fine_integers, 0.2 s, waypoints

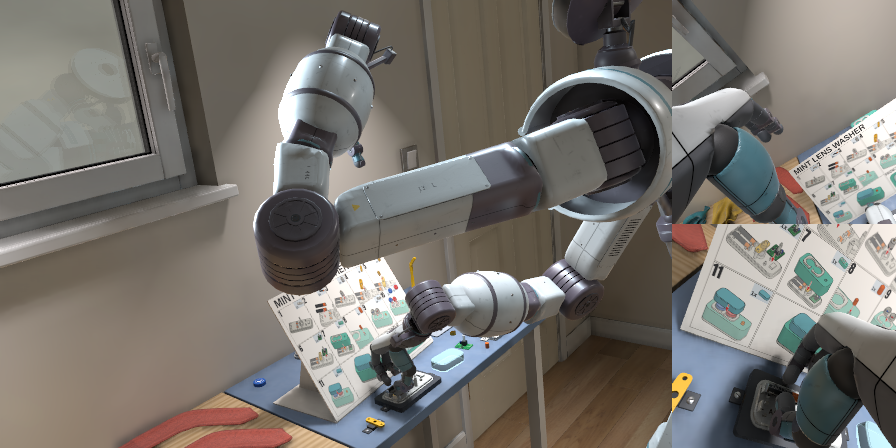R 499 214 27, 3 -1 -100, 98 -17 4, 3, tips 25 41 133, 27 75 135, 9 54 92. L 536 272 560, 0 0 -100, -100 0 0, 119, tips 22 14 152, 30 -130 154, 6 -130 154. Base. Camera -348 1169 740, 69 -69 -24, -72 -68 -14
49932,21363,2746,23824,20023,306,334,2450,4087,13307,2662,7502,13533,864,5421,9176,53588,27230,55992,22205,-22207,1,11900,2151,1365,15190,2990,-12961,15359,581,-13012,15448,0,0,0

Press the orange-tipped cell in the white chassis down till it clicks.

49824,21280,2993,23825,20017,299,323,2435,4056,13317,2658,7500,13525,863,5432,9297,53582,27233,55985,22205,-22207,0,11900,2151,1365,15190,2990,-12961,15359,581,-13012,15448,-8,-5,-1
